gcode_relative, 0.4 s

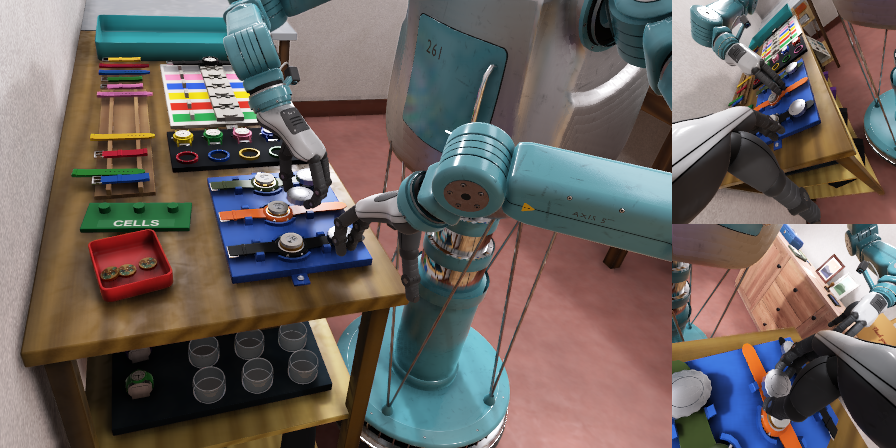R 382 -24 855, 0 0 -100, -27 96 0, 38, tips 15 21 124, 24 74 125, 6 74 125. L 388 200 874, 0 2 -100, -19 98 2, 96, tips 16 12 123, 24 -106 124, 6 -106 126. Base. Camera 735 593 1297, -47 -67 -57, -86 51 11

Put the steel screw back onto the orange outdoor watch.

T1 G91 G1 X27.2 Y-5.6 Z0.0 A0.0 B0.0 C12.2 S23.3
